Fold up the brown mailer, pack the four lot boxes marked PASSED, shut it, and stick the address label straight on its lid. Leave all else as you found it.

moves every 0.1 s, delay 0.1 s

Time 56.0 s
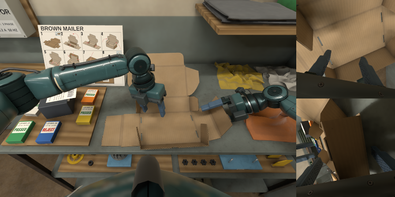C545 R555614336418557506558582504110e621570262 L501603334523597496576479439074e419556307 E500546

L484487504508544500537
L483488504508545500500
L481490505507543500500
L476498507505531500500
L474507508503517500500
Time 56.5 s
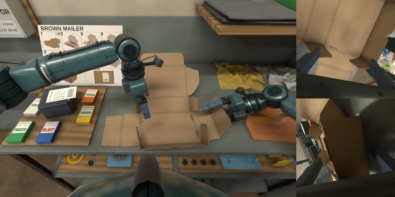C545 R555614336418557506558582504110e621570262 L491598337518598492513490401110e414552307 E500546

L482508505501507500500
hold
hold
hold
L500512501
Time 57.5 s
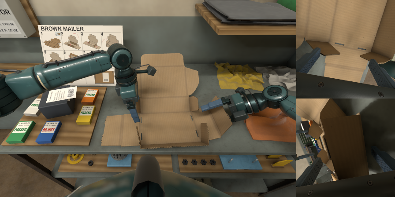C545 R555614336418557506558582504110e621571262 L487606338518598494507492401110e411556305 E500546

L500508479495501500500e495504497
L500509480
L500512487501500500500
L500513494506500501500
L500511498504500501500
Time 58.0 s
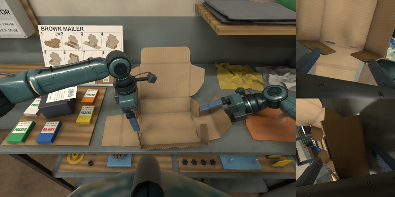C545 R555614336418557506558582504110e621571262 L487608331518598498506497400110e407557303 E500546

hold
L500508500498500500500
hold
hold
L501510501498500500460
L502512502498500500460
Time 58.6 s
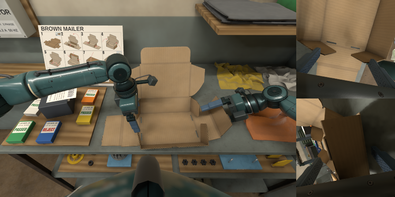C545 R555614336418557506558582504110e621571262 L487608331518598500507499400110e407557303 E500546

L503514502498500500460
L502514502499501501460
L502514502500501501460
L502514502502500500463
L502514502504500500500
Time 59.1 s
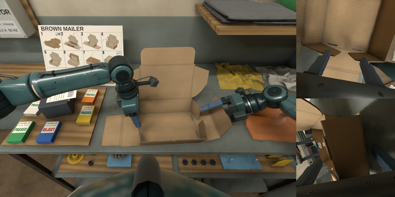C545 R555614336418557506558582504110e621571262 L488611332517598502507501400056e408558303 E500546

R499499501 L501514502505500501500
R494492500500500502500 L501511501505500501500
R488486500500501504500e502496500 L500510501503500501500
R484483500499501507500e501497501
R482482500499500509500
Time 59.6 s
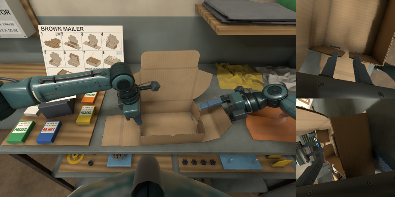C545 R552610336416554507554584504110e621569263 L489612333517598511507510401035e408558303 E500546

R481484500500500509500
R483489500500500509500
R487494500499500508500
R491497501499500506500
R495499501
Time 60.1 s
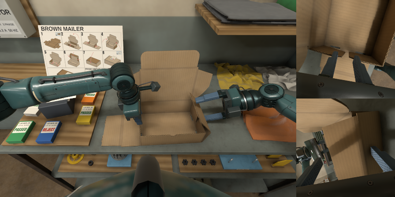C545 R544604335409541506541591503110e620572263 L489612333517598511506510401035e408558303 E500546

hold
R499501501500500501500
hold
hold
R502505500500500500460
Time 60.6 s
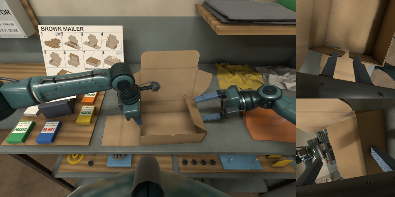C545 R543603335408539506540592503110e620573263 L489612333517598511506510401035e408558303 E500546

R505509499500500500460
R505510499500501501460 L499510500
R503509501500502500460
R502509503502504495468
R500510504503506490500
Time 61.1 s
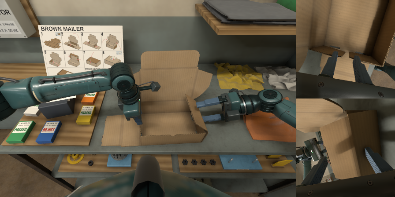C545 R545607335409540509541591503077e620573261 L489612333517598511506510401035e408559303 E500546

R498510503504507483500
R497509504506507477500
R496508505507507474500
R496509505508507473500
R496509506509507473500
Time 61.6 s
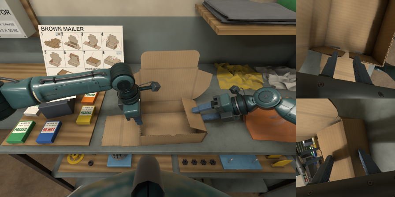C545 R544612336432569525572569505058e623565263 L489612333517598511506510401035e408559303 E500546

R496510507510506473500
R497510508511505474500
R498510508510505476500
R499506506506503485500
hold
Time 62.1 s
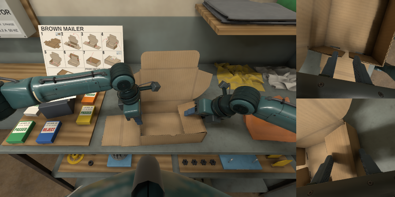C545 R541616339471585544595529506059e617569271 L489612333517598511506510401035e408559303 E500546

R501502502500500499497
hold
hold
hold
hold
R506508503504501491490 L499511499494500500486
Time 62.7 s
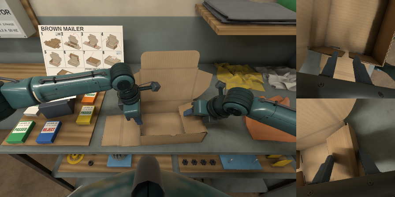C545 R542616339473585545596527506056e617569272 L489613333517598511506510401035e408559303 E500546

R511514506508502483490 L499512498489500500500
R512516506509501482490 L499511498491500500500
R511514505508501484462
R508510503505501490500
R503506502
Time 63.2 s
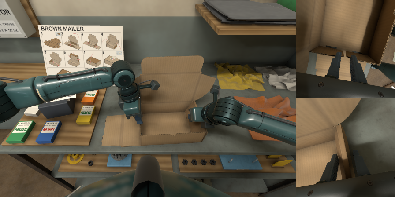C545 R546622341495582557600502506024e613574274 L489614332519598501506500400021e409559303 E500546

hold
R503503501
R501503501499500499497
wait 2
R500507502
R500512503
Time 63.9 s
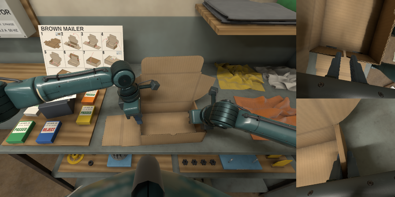C545 R546623341496582557600500507009e613574274 L489614333518598501506500400021e409560304 E500546

R500517503
R500522503
R500524502
R500524502498501500507
hold
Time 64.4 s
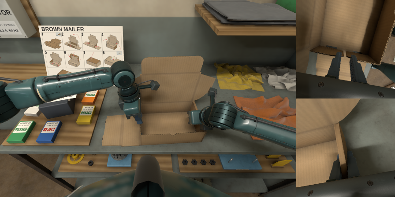C545 R546624342496581558600499507009e613575274 L489614333519598502506501400021e409560304 E500546

hold
hold
hold
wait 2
R500513502 L495492496503492501500
R500511502 L491478493508483500500
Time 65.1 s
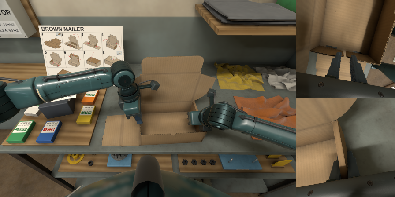C545 R546625342496582557600499507009e613575274 L488612332518598504511503401021e408559303 E500546

R500510502 L491473496510473495500
L491479504509465490500
L491485510508459486500e481501488
L491489512508456484500
L490490513509455483500
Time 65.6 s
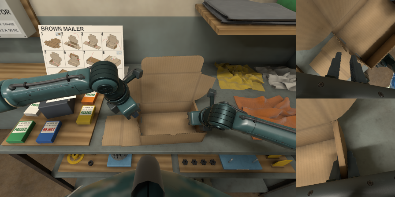C545 R546625342496582557600499507009e613575274 L483601333523591536571510430021e398558297 E500546

L489490513509454483500
L489490513508454483500
L489491515508457483500
L492495528505473489500
L496499542e506498505
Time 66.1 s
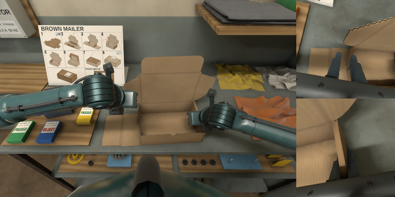C545 R546625342496582557600499507009e613575274 L477596342511578562599489497021e398566295 E500546

L499502547500499500500e508493508
L501503544500500500500e509495508
L503504538e511497508
L503503532
L501501522
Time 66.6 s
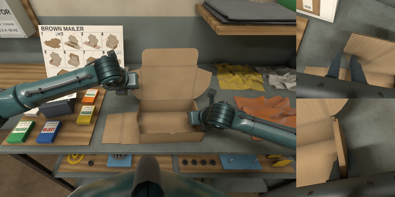C545 R547626342498583556600499504009e612576274 L478597363510578561599489498021e404564299 E500546

L499500509
L497500488
L494501468
L492504456
L491505455
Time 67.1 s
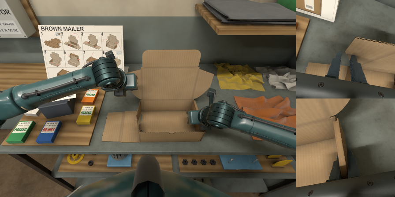C545 R546626342498583556600499505009e612576274 L476597354510578562599488498021e399565296 E500546

L494504470
hold
hold
hold
hold
hold
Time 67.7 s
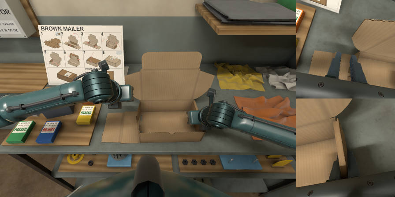C545 R546626342497583556600499505009e612576274 L474598346510578562599489498021e396566293 E500546

hold
L501501501
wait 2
L488509488488500501540e491493496
L476518476476501501540
L474525475471500502540
L480532480470500503540
L488538488472500503540
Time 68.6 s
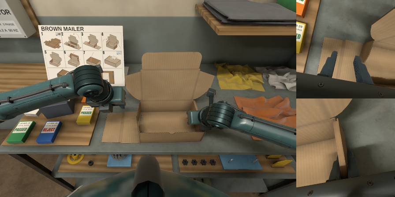C545 R546626342497583556600499505009e612576274 L465607337509594532600490501047e392565290 E500546

L493543493475499503540
L497538497485499502540
L500529499495500501540
L500522500
L501516501
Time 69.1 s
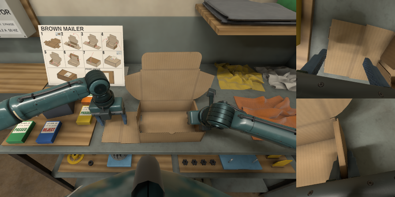C545 R546626342497583556600499506009e612576274 L463625334506600503600494504092e397571291 E500546

L501508501
L500503501
L500501501
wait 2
L500502501
L500504501
hold
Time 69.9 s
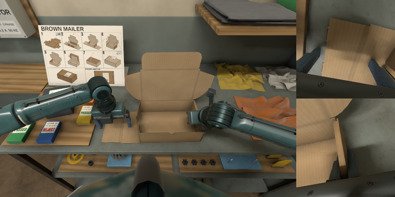C545 R546626342497583556600500506009e612576274 L463628334505600504600495504109e397572291 E500546

hold
L503503501
L506502502
L513501502
L518500501
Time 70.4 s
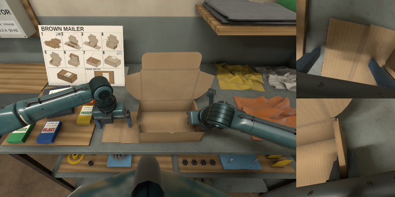C545 R547626342497583556600499506009e612576274 L464628335504600504600496504110e399572292 E500546

L514497501e508498507
L512491501
L512485501500501497500
L514482500500501495500
L517480500500501493500
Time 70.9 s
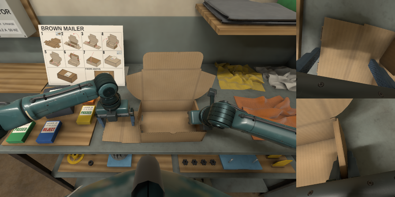C545 R548626342498583556600499505009e613575274 L467624335503600504600497504110e401570295 E500546

L516482500500501493500
L502490500501500493500
L486502500502500493500
L481518500502500495500
L488527500501500496500
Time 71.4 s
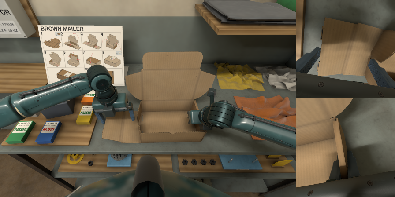C545 R547626342498583556600499506009e613575274 L465619335512599506599488504109e394569290 E500546

L504521500500500497500
L515506501500500498500
L515493501501500497500
L510484501502500495500
L514477501502500492500
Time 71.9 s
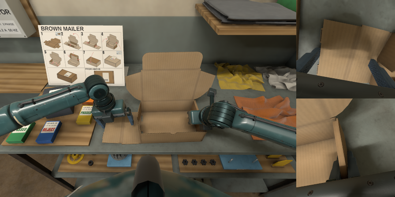C545 R547626342497583556600499506009e613575274 L467624335516599507599484504110e395571289 E500546

L520475501503500492500e499493503
L529478501504500494500
L535486501504500498500
L535495501502500502500
L533503502501500504500
